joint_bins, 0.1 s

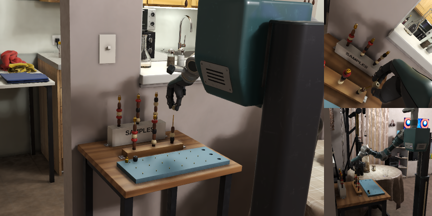R joints 31 30 -30 101 21 -77 31, 605 -154 182, 5 0 -100, 100 1 5, 13, tips 15 30 125, 24 57 125, 7 60 125, -10 41 61, -22 40 55. Torso joints 837. Base. Camera -636 639 574, 83 -49 -26, -50 -86 5

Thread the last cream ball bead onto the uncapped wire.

127 128 128 126 127 131 128 1 128 128 128 128 128 128 128 128 128 128 128 128 128 128 128 128 128 128 128
